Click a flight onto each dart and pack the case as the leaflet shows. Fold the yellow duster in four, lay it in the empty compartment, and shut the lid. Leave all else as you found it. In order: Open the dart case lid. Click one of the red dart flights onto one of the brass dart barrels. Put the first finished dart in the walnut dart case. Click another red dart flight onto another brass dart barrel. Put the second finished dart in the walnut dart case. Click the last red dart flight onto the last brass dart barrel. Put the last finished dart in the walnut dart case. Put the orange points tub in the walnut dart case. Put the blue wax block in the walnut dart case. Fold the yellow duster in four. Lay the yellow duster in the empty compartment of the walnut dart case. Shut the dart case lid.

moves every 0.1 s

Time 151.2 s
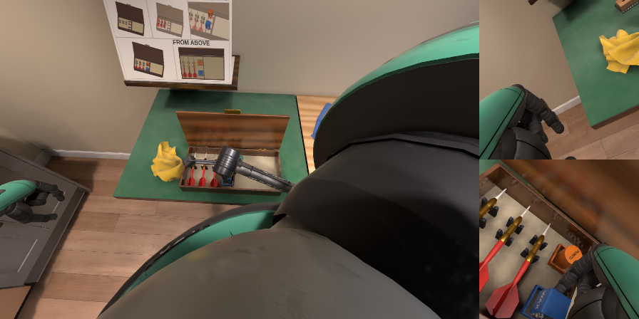C560 R488645317499598479504521598016t515524624i515565625m507545563r490543556l478542551e567597272 L383607279500600500509500400017t515476625i515431625m506457574r490459566l478461559e385536173 E465559

hold
R501501499503500500500
R501502499509500500500
R501503499510500501500
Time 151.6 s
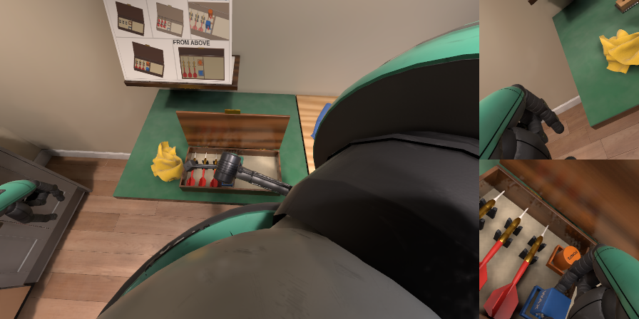C560 R488645317499599487504513599016t515524624i515565625m507545563r490543556l478542551e569597271 L383608279500600500509500400017t515476625i515431625m506457574r490459566l478461559e386536173 E465559

R500503499506500501500
R500504500
R500505500
R500506500
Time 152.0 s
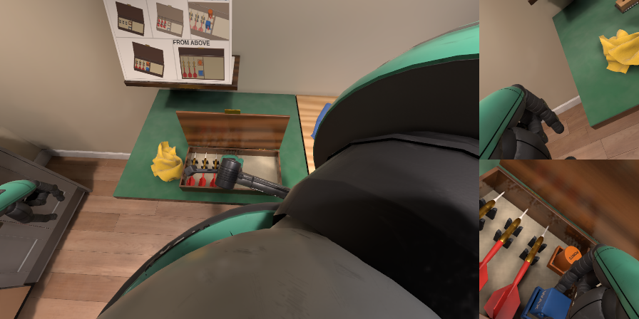C560 R488647317498599490504510599016t515524624i515565625m507545563r490543556l478542551e570596270 L383608279500600500509500400017t515476625i515431625m506457574r490459566l478461559e386536173 E465559

R500506500
R500505500
R500504500
R500503500
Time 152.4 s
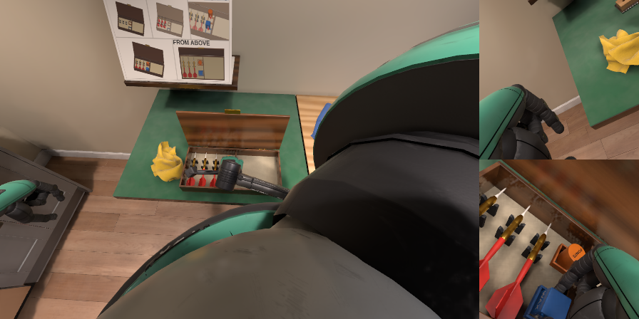C560 R488649318498599490504510599016t515524624i515565625m507545563r490543556l478542551e569596270 L383608279500600500509500400017t515476625i515431625m506457574r490459566l478461559e385536173 E465559

hold
R500500500
hold
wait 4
R501499500t500510498i502490497 L499497500501498497500t500503500i500497500
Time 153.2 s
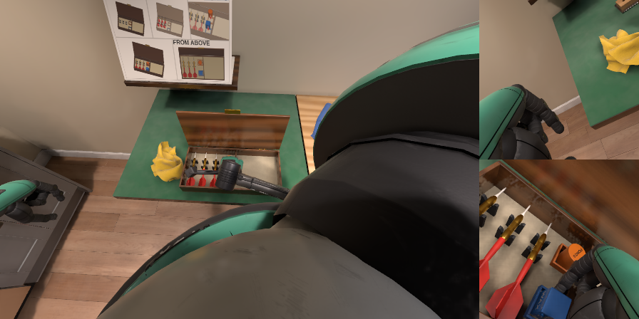C560 R488649318498599490504510599016t515524624i515565625m507545563r490543556l478542551e569596270 L383607279500600500509500400017t515476625i515430625m506457574r490459566l478461559e385536173 E465559

Rt500503499i500497499 L497493501503496494500t500505500i500495500
R500498500t500499500i500501500 L496491501504495492500
Rt500499500i500501500 L496490501504495490500
R500498500t500498500i500502500 L495488501504494489500
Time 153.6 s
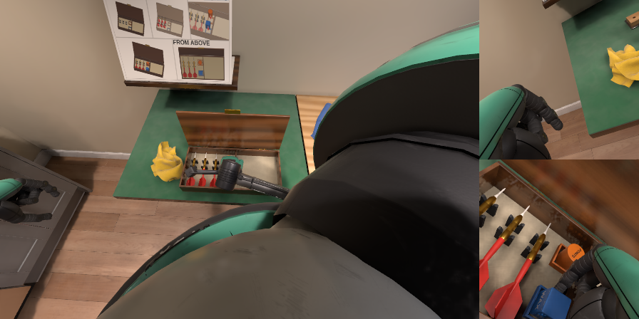C560 R488649318498599490504510599019t515522624i515568625m507545563r490543556l478542551e569596270 L381604279513599506517504402024t515481625i515426625m506457574r490459566l478461559e386535172 E465559

R500496500t500498500i500502500 L494487502505493488500
R500489500t500494500i500507500m500499502r500499502l500499501 L495488502506493488500
R499480500i500508500m500499506r500498504l500499503 L495489501505493488500
R493471500500497500500t500497500m500498507r500497505l501498506 L495488501505493487500
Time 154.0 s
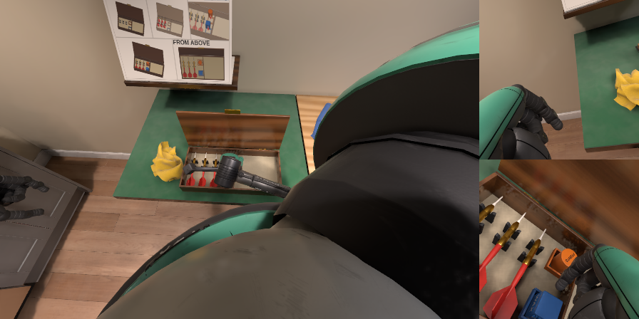C560 R488643317498599490503510599027t515517624i515575625m507544567r490541558l478541553e569596270 L380598280529594516529507404024t515481625i515426625m506457574r490459566l478461559e387533170 E465559

R483466501501493500500m499499507r500499506l501499504 L495488501505493487500
R465469502501486500500m499500505 L495488501505493488500
R450474503501481500500m500500504r500501503l500500502 L495488501505493488500
R444477505502478501500m500500502r500500502 L495489502505492488500
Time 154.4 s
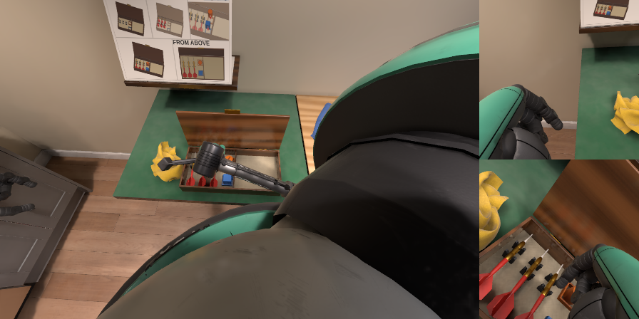C560 R471630319500600491481508598028t515517624i515576625m506543574r490541564l478540557e559599277 L378593281543586527540509409024t515481625i515426625m506457574r490459566l478461559e388532168 E465559

R443477505502477501500r500500502e460501529 L495489502505493488500
R443477504502477501500l500500501e459498529 L496488501506493488500
R442477504502477501500r500499501l500500501e458494529 L496488501506493488500
R442477503502477502500e461487537 L496489501505493487500
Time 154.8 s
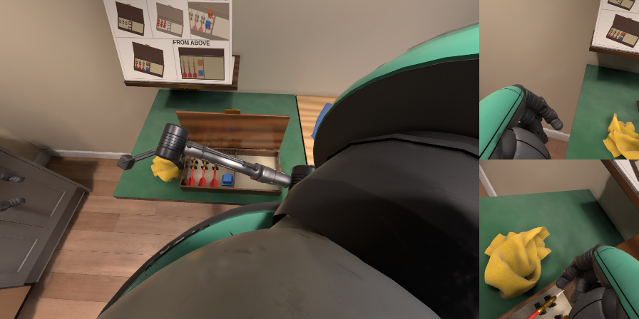C560 R446621321502600494449506586028t515517624i515576625m506543574r490540566l478540558e541598289 L376587282554575539551508415024t515481625i515426625m506457574r490459566l478461559e389530167 E465559

R442477503502477502500e464479545 L496489501505493487500
R443477504502477502500l501499501e464472546 L496489501505493488500
R444477505502477501500e462471536 L496489501505493488500
R444478505502477501500e459473522 L497490501505493488500
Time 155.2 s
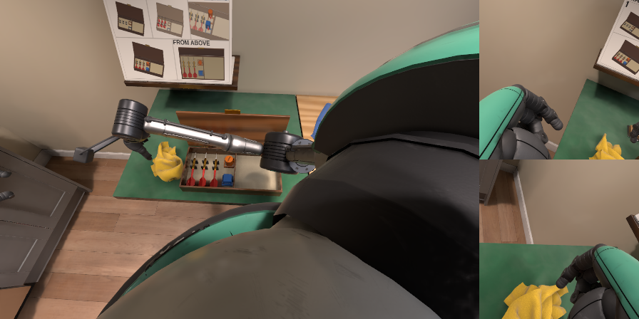C560 R422611322502600498423503564028t515517624i515576625m506543574r490540566l479539559e524588306 L375582283561561550561504421024t515481625i515426625m506457574r490459566l478461559e389529165 E465559

R446479504501478502500 L497491501504494490500
R453481503501482502500 L498492501504495492500
R464484503501486502500 L498493501503496493500
R480491502501492502500 L499496500502498496500
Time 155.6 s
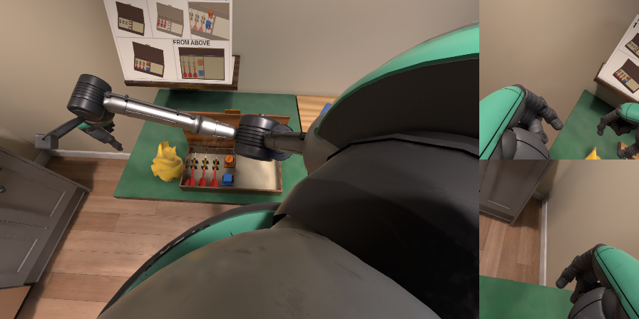C560 R405604324501600500410501544028t515517624i515577625m506543574r490540566l479539559e508578310 L374579284564551557567500425024t515481625i515426625m506457574r490459566l478461559e390529165 E465559

L500498500
L501499500500500500500
hold
R500500500
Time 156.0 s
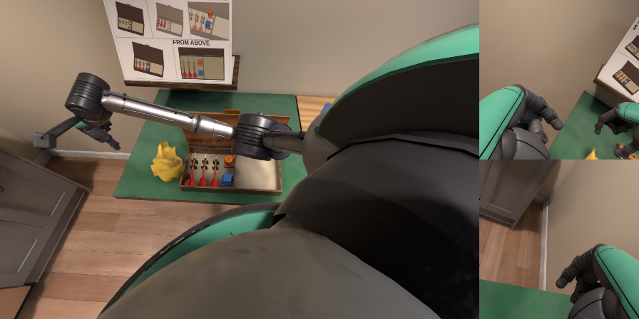C560 R403603324500600500409500542028t515517624i515577625m506543574r490540566l479539559e507577310 L374579284564550558567500426024t515481625i515426625m506457574r490459566l478461559e390529164 E465559

hold
B500503497
B499508491
B498513485
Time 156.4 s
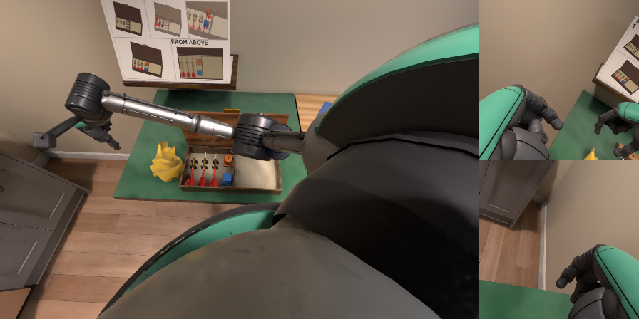C560 R403603324500600500409500542028t515517624i515577625m506543574r490540566l479539559e507577310 L374578283564550558567500426024t515481625i515426625m506457574r490459566l478461559e390529164 E465559

B497519479
B496524473
B495529467
B495533462
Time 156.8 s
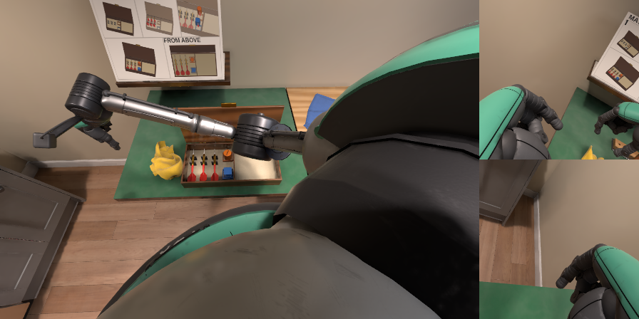C560 R403603324500600500409500542028t515517624i515577625m506543574r490540566l479539559e507577311 L374579284564550558567500426024t515481625i515426625m506457574r490459566l478461559e392529164 E465559

B495537458
B495541454
B494544451
B494546448
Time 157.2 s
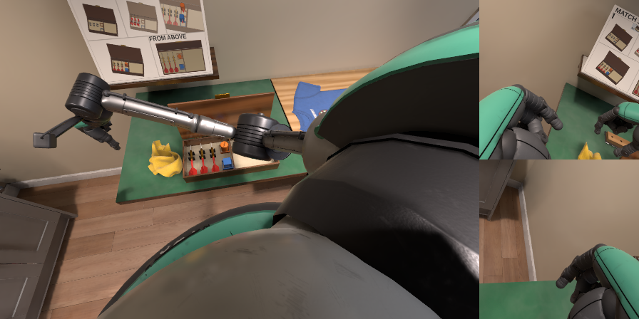C560 R403603324500600500409500542028t515517624i515577625m506543574r490540566l479539559e507577312 L374579284564550558567500426024t515481625i515426625m506457574r490459566l478461559e393529164 E465559

B494548446
L500500500 B494549445
B494549444
B494549444
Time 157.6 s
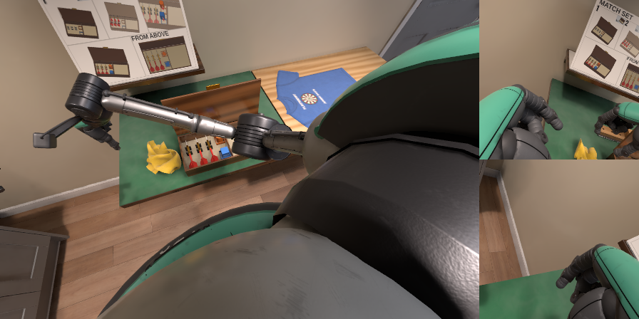C560 R403603324500600500409500542028t515517624i515577625m506543574r490540566l479539559e507577312 L374579284564550558567500426024t515481625i515426625m506457574r490459566l478461559e393529164 E465559

B494548446
B494546448
B494544450
B495542453
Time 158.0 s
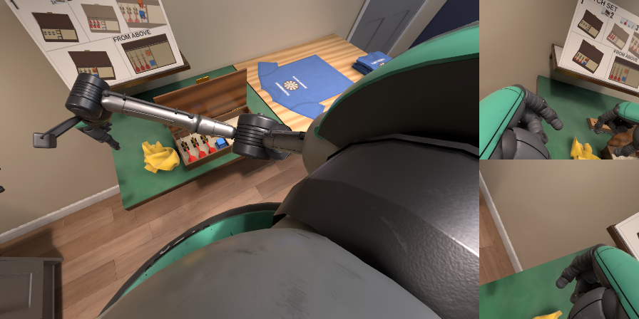C560 R403603324500600500409500542028t515517624i515577625m506543574r490540566l479539559e508577312 L374579284564550558567500426024t515481625i515426625m506457574r490459566l478461559e393529164 E465559

B495538457
B495534461
B496530466
B496525471
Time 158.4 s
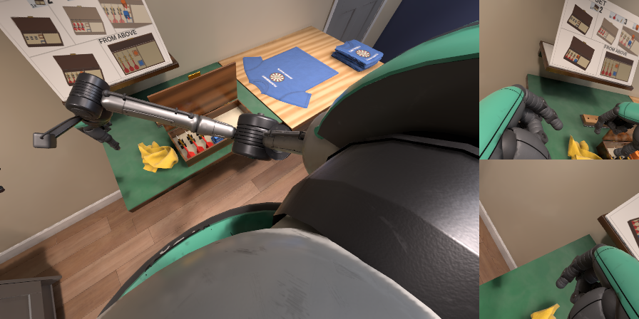C560 R403604324500600500409500542028t515517624i515577625m506543574r490540566l479539559e508577310 L374579284564550558567500426024t515481625i515426625m506457574r490459566l478461559e390529165 E465559

B497520477
B498514483
B499509490
hold
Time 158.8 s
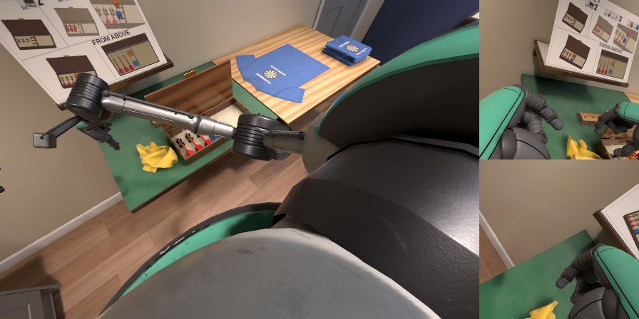C560 R403604324500600500409500542028t515517624i515577625m506543574r490540566l479539559e508577311 L374579284564550558567500426024t515481625i515426625m506457574r490459566l478461559e391529165 E465559

hold
hold
R501501500 L501501500
R500506500e499509497 L500506500e500506500
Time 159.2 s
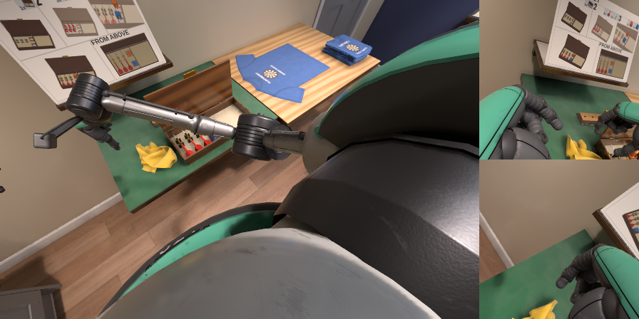C560 R403604324500600500409500542028t515517624i515577625m506543574r490540566l479539559e507577310 L374579284564550558567500426024t515481625i515426625m506457574r490459566l478461559e389529164 E465559

R499514500e498519495 L499514500e500513501
R500521500e498527495 L499521500e499520501
R500524500e498528496 L500525500e499521501
R500527500e499528496 L500526500e499522501
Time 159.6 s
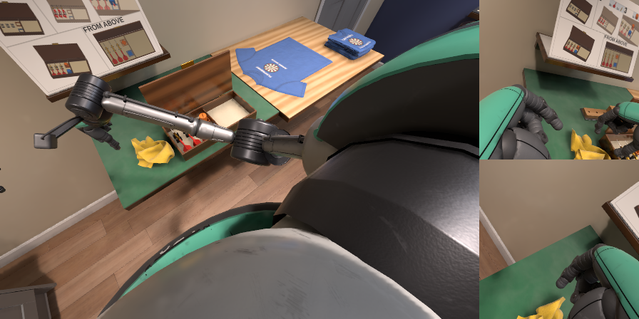C560 R404605323500600500409500542028t515517624i515577625m506543574r490540566l479539559e508578307 L375580283564550558567500426024t515481625i515426625m506457574r490459566l478461559e390527164 E465559

R500524500e498526497 L500524500e499521501
R500520500500500500500e498525498 L500520500500500500500e500520500
R500519500e498524499 L500519500e500520500
R501520500e498524499 L500519500e500520500
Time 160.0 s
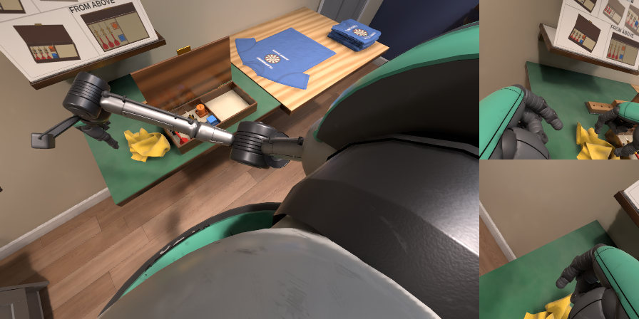C561 R405605321500600500409500542028t515517624i515577625m506543574r490540566l479539559e508579304 L375580281564550558567500426024t515481625i515426625m506457574r490459566l478461559e391527163 E465559

R501520500e499524499 L500519500e500519500
R500519500e498524499 L501519500e500519500
R500519500e498524500 L501519500e500519500
R500518500e498524500 L500519500e500519500
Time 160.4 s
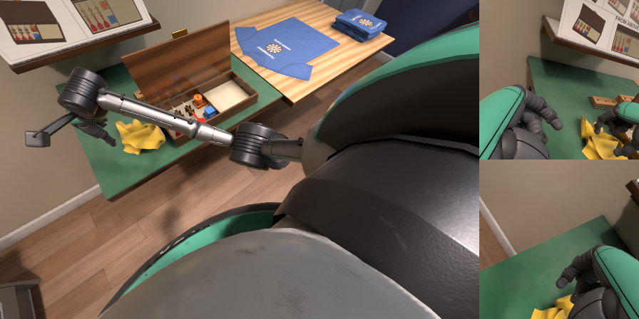C562 R406605319500600500409500542028t515517624i515577625m506543574r490540566l479539559e509581302 L377580279564550558567500426024t515481625i515426625m506457574r490459566l478461559e392526161 E465559

R500518500e498525499 L500519500e500519500
R500517500e497525499 L500517500e500519499
R500513500e496524500 L500512500e501518498
R500505500e496515499 L500505500e501511498
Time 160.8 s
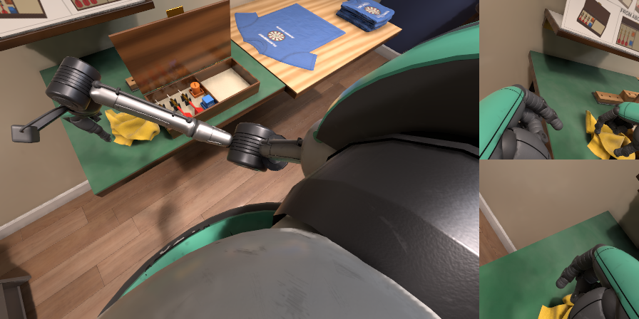C564 R408602317500600500409500542028t515517624i515577625m506543574r490540566l479539559e509582299 L379577277564550558567500426024t515481625i515426625m506457574r490459566l478461559e394524158 E465559

Re498505498
hold
hold
L501501500
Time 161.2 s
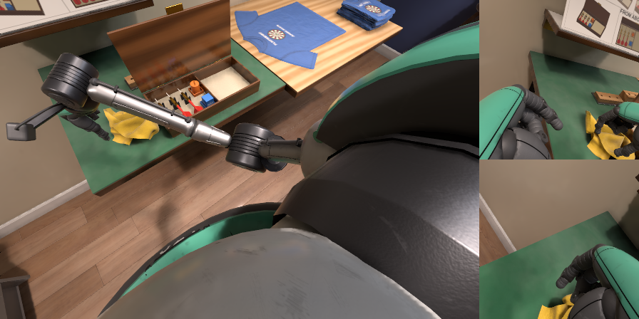C564 R408601317500600500409500542028t515517624i515577625m506543574r490540566l479539559e509583299 L379576277564550558567500426024t515481625i515426625m506457574r490459566l478461559e394525158 E465559

hold
E511494
E536479
E569458
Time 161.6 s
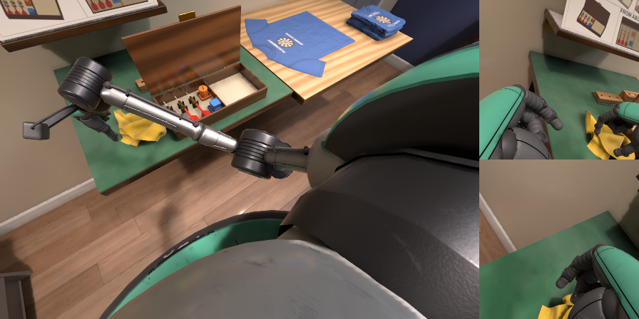C561 R415602323500600500413500549028t515517624i515577625m506543574r490540566l479539559e514583297 L383577285569550553561500421024t515481625i515426625m506457574r490459566l478461559e389526165 E469557

E597441
E610434
E601440
E573457
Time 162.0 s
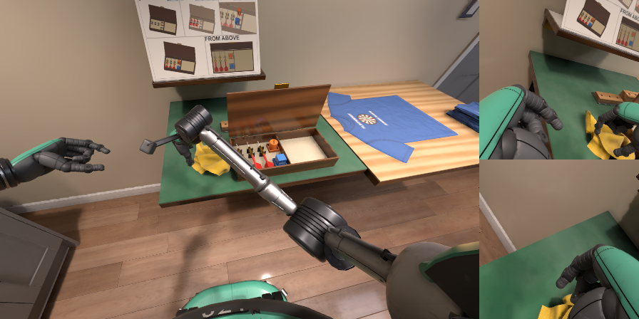C549 R456606344500600500439500579028t515517624i515577625m506543574r490540566l479539559e537587282 L412581322584550522526500403024t515481625i515426625m506457574r490459566l478461559e371530209 E492543

hold
hold
hold
hold
hold
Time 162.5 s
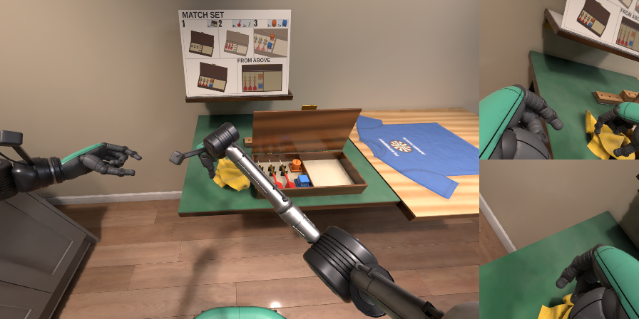C544 R473607348500600500450500587028t515517624i515577625m506543574r490540566l479539559e544589275 L426582332586550510512500401024t515481625i515426625m506457574r490459566l478461559e370531226 E500539

hold
R501500500501501500500i500499500
R502501501506506501500t500505500i500495500e508503498 L499500499
R502502503511511502500e515504498 L497500499
R503504504515515503500t500502500i500498500e519504498 L495500500
